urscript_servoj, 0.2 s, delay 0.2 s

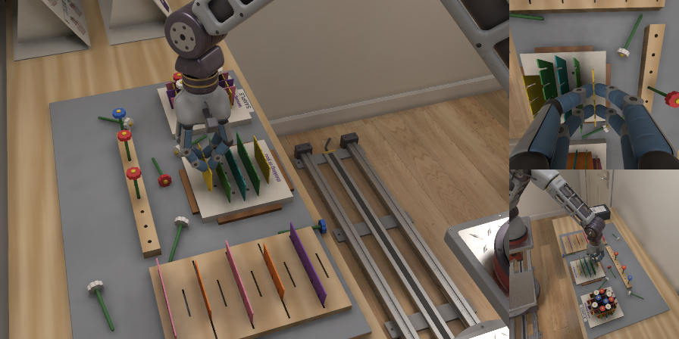R joints 43 39 94 6 49 -47, 714 -389 97, 3 8 -100, 100 -1 3, 0, tips 18 -6 146, 18 6 147, -18 7 146, -18 -6 146. Torso joints 438. Base. Camera 862 333 777, -23 -68 -70, -95 32 0
servoj([0.7549, 0.6738, 1.6453, 0.1126, 0.8578, -0.8185])
rq_move(255)
set_thumb([0.018, -0.006, 0.146])
set_index([0.018, 0.006, 0.147])
set_middle([-0.018, 0.007, 0.146])
set_ring([-0.018, -0.006, 0.146])
set_torso([0.438])
set_base([0.000, 0.000, 0.0000])

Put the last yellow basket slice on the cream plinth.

servoj([0.7633, 0.6894, 1.6428, 0.1342, 0.8533, -0.8335])
set_thumb([0.018, 0.005, 0.141])
set_index([0.018, -0.010, 0.138])
set_middle([-0.018, -0.008, 0.139])
set_ring([-0.018, 0.010, 0.138])
set_base([0.000, 0.000, -0.0001])
